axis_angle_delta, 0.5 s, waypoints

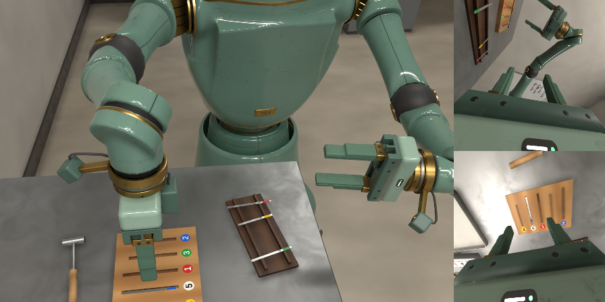R 730 -333 902, 5 -2 -100, -100 8 -5, 70. L 655 -50 940, -24 -97 4, 20 0 98, 60. Camera 1156 -315 1417, -76 16 -63, 21 98 0

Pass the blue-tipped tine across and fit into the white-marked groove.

done
